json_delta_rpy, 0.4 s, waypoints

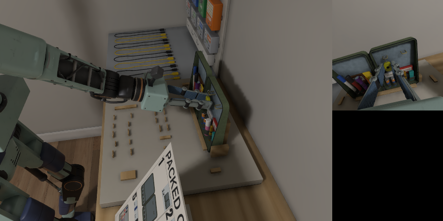R 657 -46 154, 94 0 -34, -1 -100 -2, 23. Base. Camera 487 -567 618, 8 73 -68, 99 -15 -4

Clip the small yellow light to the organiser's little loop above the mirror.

{"arm": {"position": {"x": 0.5, "y": -0.2, "z": -9.7}, "rotation": {"roll": 0.0, "pitch": -0.1, "yaw": 0.0}, "grip": 0.13}, "base": {"forward": -0.1, "left": 0.0, "turn_left": 0.0}}
